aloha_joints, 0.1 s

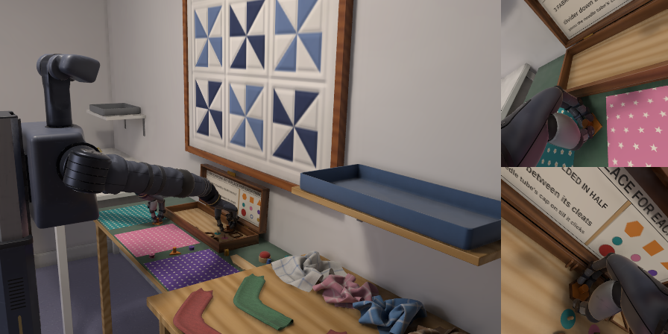R joints 73 -14 -101 38 -136 52 -110, 677 122 29, 7 -1 -100, 100 6 7, 24, tips 15 25 124, 23 65 125, 6 64 124, -10 40 62, -22 40 57. L joints 34 69 -62 115 25 -68 85, 477 367 20, 0 0 -100, -88 -47 0, 4, tips 16 -36 124, 24 -56 125, 6 -54 125, -10 -43 56, -22 -42 51. Torso joints 630. Base. Camera -214 -1474 705, 52 82 -23, 85 -53 1
[0.597, 1.212, -1.074, 2.010, 0.433, -1.184, 1.480, 0.05, 0.016, -0.036, 0.124, 0.024, -0.056, 0.125, 0.006, -0.054, 0.125, -0.010, -0.043, 0.056, -0.022, -0.042, 0.051, 1.272, -0.246, -1.763, 0.655, -2.368, 0.911, -1.915, 0.25, 0.015, 0.025, 0.124, 0.023, 0.065, 0.125, 0.006, 0.064, 0.124, -0.010, 0.040, 0.062, -0.022, 0.040, 0.057, 0.630, 0.000, 0.000, 0.000]

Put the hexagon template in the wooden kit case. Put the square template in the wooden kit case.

[0.597, 1.210, -1.075, 2.008, 0.433, -1.183, 1.480, 0.00, 0.017, -0.046, 0.121, 0.023, -0.050, 0.123, 0.006, -0.049, 0.122, -0.010, -0.043, 0.055, -0.021, -0.042, 0.051, 1.266, -0.236, -1.710, 0.671, -2.401, 0.934, -1.938, 0.29, 0.015, 0.026, 0.125, 0.023, 0.066, 0.125, 0.007, 0.074, 0.126, -0.010, 0.040, 0.063, -0.021, 0.039, 0.060, 0.631, 0.000, 0.000, 0.000]
